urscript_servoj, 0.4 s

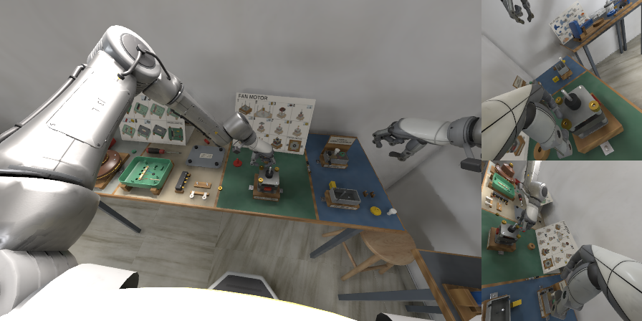R joints 43 108 -52 135 75 -26 10, 538 -389 328, 27 -8 -96, 71 69 14, 12, tips 16 30 123, 18 71 124, 6 47 80, -11 43 71. L joints 99 33 -132 94 20 13 69, 595 -25 126, 1 0 -100, -4 100 0, 12, tips 16 -31 122, 18 -71 123, 7 -47 79, -11 -44 71. Torso joints 788. Base. Head 7 49. Camera 133 8 684, 65 9 -75, 13 -99 0
servoj([0.7550, 1.8886, -0.9151, 2.3571, 1.3045, -0.4615, 0.1744]) # right
rq_move(224) # right
set_thumb([0.016, 0.030, 0.123]) # right
set_index([0.018, 0.071, 0.124]) # right
set_middle([0.006, 0.047, 0.080]) # right
set_ring([-0.011, 0.043, 0.071]) # right
servoj([1.7360, 0.5691, -2.3051, 1.6331, 0.3468, 0.2342, 1.2069]) # left
rq_move(226) # left
set_thumb([0.016, -0.031, 0.122]) # left
set_index([0.018, -0.071, 0.123]) # left
set_middle([0.007, -0.047, 0.079]) # left
set_ring([-0.011, -0.044, 0.071]) # left
set_torso([0.788])
set_base([0.000, 0.000, 0.0000])
set_head([0.1290, 0.8498])

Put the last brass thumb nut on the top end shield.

servoj([0.7546, 1.8889, -0.9154, 2.3575, 1.3035, -0.4609, 0.1751]) # right
set_thumb([0.017, 0.030, 0.123]) # right
set_index([0.018, 0.071, 0.123]) # right
servoj([1.7489, 0.5765, -2.3070, 1.6504, 0.3447, 0.2330, 1.2101]) # left
set_index([0.018, -0.070, 0.123]) # left
set_middle([0.007, -0.047, 0.080]) # left
